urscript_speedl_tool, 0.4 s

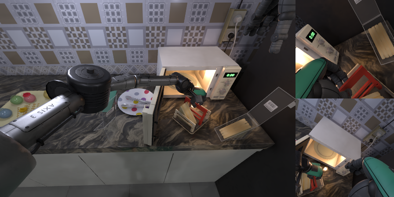R 264 94 308, 0 100 0, 15 0 99, 96, tips 15 -12 123, 21 106 124, 4 106 125, -13 107 122, -28 104 102. L 249 464 444, 12 99 5, -91 13 -40, 6, tips 16 -41 123, 21 -64 125, 4 -60 124, -12 -57 121, -28 -61 109. Base. Head 8 43. Camera 598, 0 68 73, 100 0 0

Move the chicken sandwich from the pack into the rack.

speedl(in_tool([0.000, 0.000, 0.000, 0.00, 0.00, 0.00]), a=5) # right
rq_move(0) # right
set_thumb([0.000, 0.000, 0.000]) # right
set_index([0.000, 0.000, 0.000]) # right
set_middle([0.000, 0.000, 0.000]) # right
set_ring([0.000, 0.000, 0.000]) # right
set_little([0.000, 0.000, 0.000]) # right
speedl(in_tool([0.000, -0.001, -0.011, 0.00, 0.00, 0.00]), a=5) # left
rq_move(184) # left
set_thumb([-0.001, 0.017, 0.001]) # left
set_index([0.000, -0.001, 0.001]) # left
set_middle([0.000, -0.008, 0.001]) # left
set_ring([0.000, -0.016, 0.002]) # left
set_little([-0.001, -0.010, 0.000]) # left
set_base([0.000, 0.000, 0.000])
set_head([0.00, 0.00])
